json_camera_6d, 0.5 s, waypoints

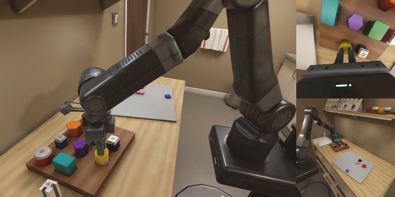R -149 159 520, -7 86 50, -6 -50 86, 13. Camera 497, 8 -86 -50
{"arm": {"position": [-0.149, 0.159, 0.520], "rotation": [-0.995, -0.031, -0.092, -0.064, -0.503, 0.862], "gripper": 0.013}}

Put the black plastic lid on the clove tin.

{"arm": {"position": [-0.138, 0.088, 0.582], "rotation": [-0.997, -0.051, -0.057, -0.024, -0.502, 0.865], "gripper": 0.053}}
